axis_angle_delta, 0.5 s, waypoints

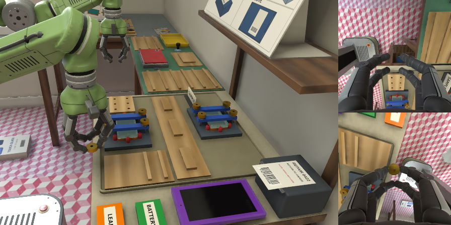R 410 -274 104, 0 0 -100, -95 -30 0, 20, tips 18 -19 146, 18 17 146, -18 5 142, -18 -6 143. L 497 217 123, 1 0 -100, 100 -4 1, 21, tips 19 19 147, 18 -18 146, -18 -18 146, -18 18 146. Base. Camera 461 -825 512, 21 83 -52, 98 -21 5

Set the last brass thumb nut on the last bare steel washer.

right position: 0.6 2.2 -0.2; rotation: 0.00 -0.01 1.00 11.6; gripper: 0.5; thumb: 0.0 1.4 -0.5; index: 0.0 -2.0 -0.8; middle: 0.0 -0.8 -0.4; ring: 0.0 0.8 -0.3
left position: 0.3 0.0 -0.2; rotation: 0.07 1.00 -0.02 0.2; thumb: 0.0 0.0 0.0; index: 0.0 0.0 0.0; middle: 0.0 0.0 0.0; ring: 0.0 0.0 0.0
base: 0.0 0.0 0.0
